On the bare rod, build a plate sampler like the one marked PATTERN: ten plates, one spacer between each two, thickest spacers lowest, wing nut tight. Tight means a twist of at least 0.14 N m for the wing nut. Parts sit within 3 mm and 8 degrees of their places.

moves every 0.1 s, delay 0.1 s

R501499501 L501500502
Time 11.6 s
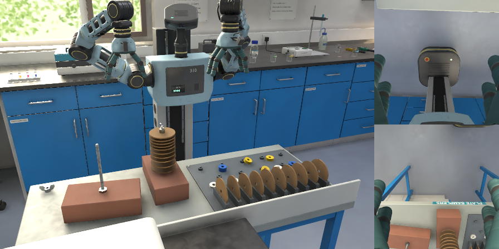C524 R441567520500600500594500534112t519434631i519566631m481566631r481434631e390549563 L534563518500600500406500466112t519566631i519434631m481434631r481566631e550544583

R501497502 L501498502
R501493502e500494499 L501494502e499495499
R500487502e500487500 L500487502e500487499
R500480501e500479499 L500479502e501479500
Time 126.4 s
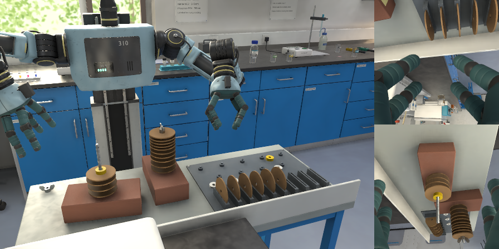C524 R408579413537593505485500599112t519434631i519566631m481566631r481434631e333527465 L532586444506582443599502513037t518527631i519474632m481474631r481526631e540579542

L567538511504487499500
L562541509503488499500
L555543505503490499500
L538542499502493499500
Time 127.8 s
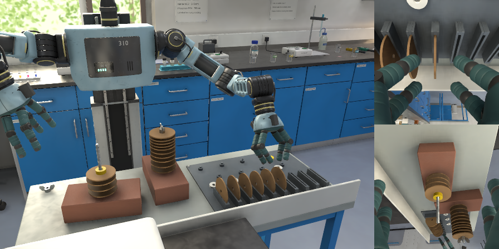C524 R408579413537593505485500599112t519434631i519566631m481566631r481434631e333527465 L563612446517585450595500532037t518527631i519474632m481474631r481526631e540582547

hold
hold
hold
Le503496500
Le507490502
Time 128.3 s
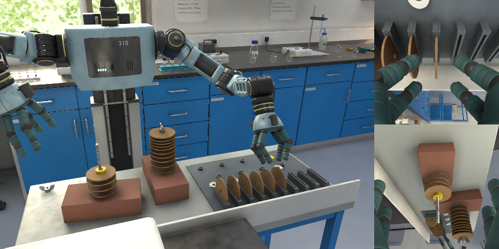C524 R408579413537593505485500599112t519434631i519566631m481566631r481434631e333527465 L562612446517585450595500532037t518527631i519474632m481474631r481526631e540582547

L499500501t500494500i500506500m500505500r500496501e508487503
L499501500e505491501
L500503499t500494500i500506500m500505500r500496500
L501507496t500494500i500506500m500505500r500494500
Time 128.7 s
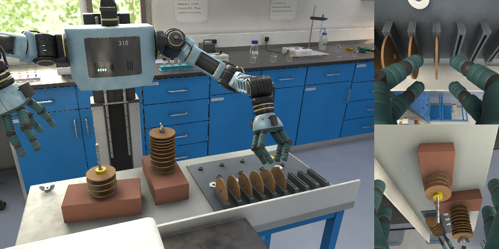C524 R408579413537593505485500599112t519434631i519566631m481566631r481434631e333527465 L562613446517585450595500532027t518521631i519478632m481478631r481523631e542578548

L501510495t500494500i500506500m500505500r500494500
L501512494t500494500i500506500m500505500
L501512494t500494500i500506500m500505500r500494500
L501511494t500494500i500506500m500505500r500494500
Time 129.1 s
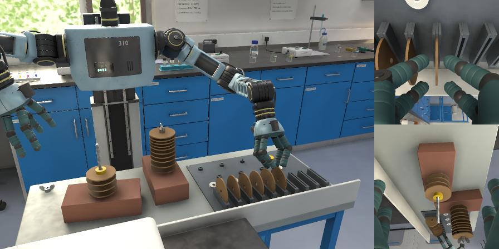C524 R408579413537593505485500599112t519434631i519566631m481566631r481434631e333527465 L563617443516585450595500532012t518514631i519485632m481484631r481516631e541580546

L502509495t500494500i500506500m500505500r500494500
L501506496t500494500i500506500m500505500r500494500
L500504498t500494500i500506500m500505500r500494500
Lt500499500i500502500m500505500r500494500
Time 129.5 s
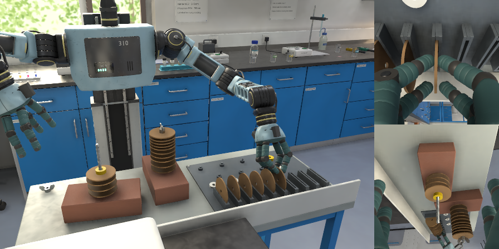C524 R408579413537593505485500599112t519434631i519566631m481566631r481434631e333527465 L564620441517585450595500532000t518507632i519491632m481489631r481509631e540581544

Li500501499m500505500r500495500
Lt500494498i500508497m500505498r500495498
Lt500488495i500517492m500513494r500487493
Lt500483491i500525487m500521488r500479487
L500499501t500482490i500526485m500523486r500477486
L500498501m500522487r500478487
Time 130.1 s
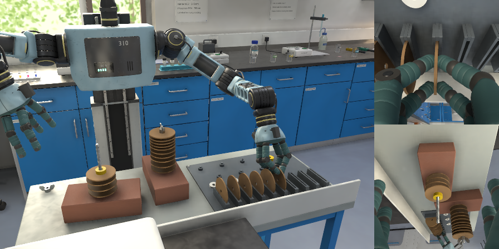C524 R408579413537593505485500599112t519434631i519566631m481566631r481434631e333527465 L564620441517585450595500532000t518506632i519492632m481492631r481506631e540581544

L500495501r500479487
L499484501
L498471501
L494453500499500500500
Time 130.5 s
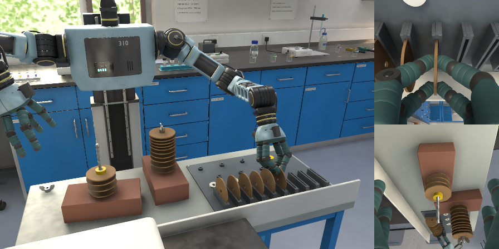C524 R408579413537593505485500599112t519434631i519566631m481566631r481434631e333527465 L564618441517585450595500532000t518506631i519492632m481492631r481506631e540580544

L487443498498499502500
L469443496495497506500
L450450495492496511500
L437457495489494515500
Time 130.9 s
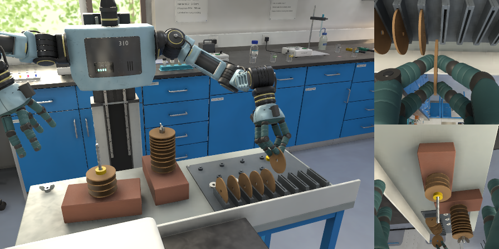C524 R408579413537593505485500599112t519434631i519566631m481566631r481434631e333527465 L557599440515584447594505534000t518506631i519492632m481492631r481506631e542576542

L431462495487494517500
L429465495487493519500
L428467495486493520500
L428468494485493521500
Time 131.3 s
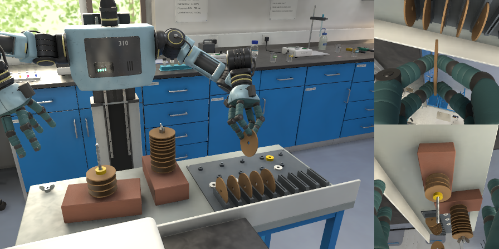C524 R408579413537593505485500599112t519434631i519566631m481566631r481434631e333527465 L536587438505578437589525538000t518506631i519492632m481492631r481506631e540579541

L427469494485493521500
L426471494484492522500
L425474495483491523500e469527482
L425479495482491524500e462531484
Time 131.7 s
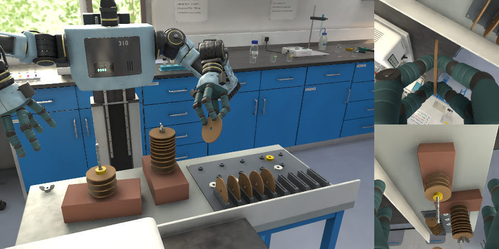C524 R408579413537593505485500599112t519434631i519566631m481566631r481434631e333527465 L511576435495565424576552539000t518506631i519492632m481492631r481506631e534585535

L425482495481491525500
L426489495480490526500
L427495495480490527500
L429501495480490527500
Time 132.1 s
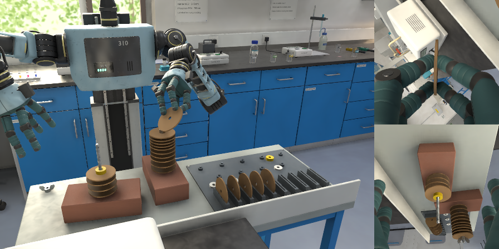C524 R407579413537593505485500599112t519434631i519566631m481566631r481434631e333527465 L485569431489544411552579532000t518506631i519492632m481492631r481506631e520596530

L430506495480490526500
L431513496480490526500
L433519496480490524500
L440528496484492519500
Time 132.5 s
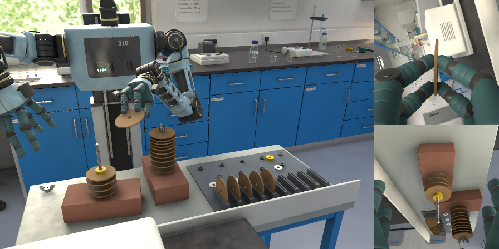C524 R407579413537593505485500599112t519434631i519566631m481566631r481434631e333527465 L460570428491518402520597516000t518506631i519492632m481492631r481506631e496608533

L451534497488495513500t500484492m500522487
L468535498494498507500
L484531500
L495520501
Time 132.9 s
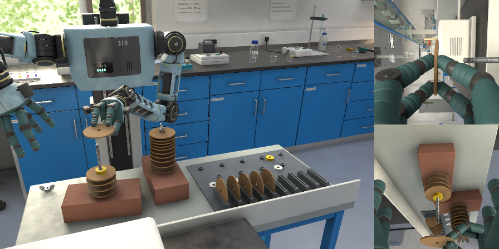C524 R407579413538593505485500599112t519434631i519566631m481566631r481434631e333527465 L442580426498501400500600501000t518506631i519492632m481492631r481506631e473612544

hold
hold
hold
hold
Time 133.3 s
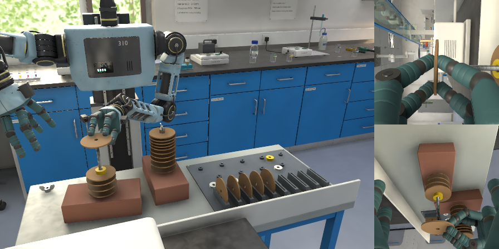C524 R407580413537593505485500599112t519434631i519566631m481566631r481434631e333527465 L441585426497501400500600501000t518506631i519492632m481492631r481506631e472612546

L501500501
hold
L501501501
L501502502
L501503502
hold
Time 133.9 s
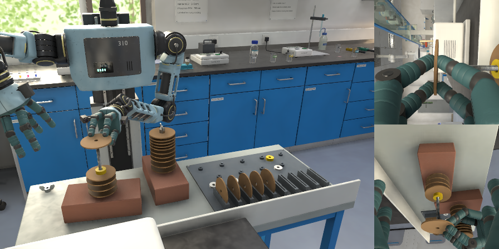C524 R407580413537593505485500599112t519434631i519566631m481566631r481434631e333527465 L441586426497501400500600501000t518506631i519492632m481492631r481506631e472612547

hold
hold
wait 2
L502499502
hold
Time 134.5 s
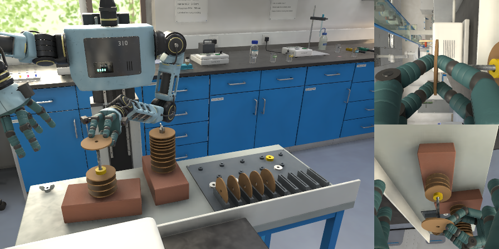C524 R407580413537593505485500599112t519434631i519566631m481566631r481434631e333527465 L441586426497501400500600501000t518506631i519492632m481492631r481506631e472612547

L502499502
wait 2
L500499501
L499500501
L499503501
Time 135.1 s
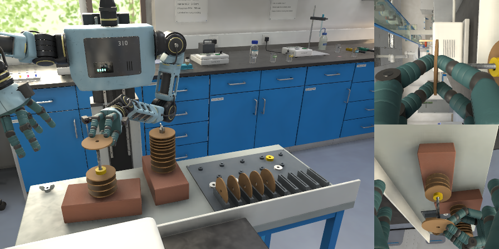C524 R407580413537593505485500599112t519434631i519566631m481566631r481434631e333527465 L441586426497501400500600501000t518506631i519492632m481492631r481506631e472612547

L499506502
L500508502
L501508502
L501506501
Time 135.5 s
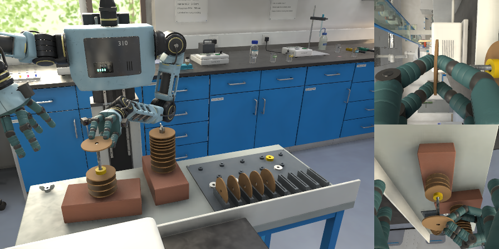C524 R407580413537593505485500599112t519434631i519566631m481566631r481434631e333527465 L441588426497501400500600501000t518506631i519492632m481492631r481506631e471612548

hold
hold
hold
L500506501504500500500
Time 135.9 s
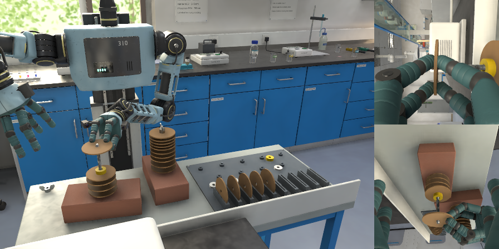C524 R407580413537593505485500599112t519434631i519566631m481566631r481434631e333527465 L441589426497501400500600501000t518506631i519493632m481492631r481506631e471612549

L500514501510500500500
L501521501514500499500
L501524501516500499500
L501523501516500499500
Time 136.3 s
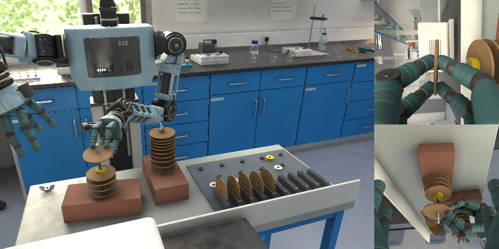C524 R407580413537593505485500599112t519434631i519566631m481566631r481434631e333527465 L441595426498512401500599512000t518506631i519493632m481492631r481506631e472612547

L500520501514500500500
L500513501510500500500
hold
hold
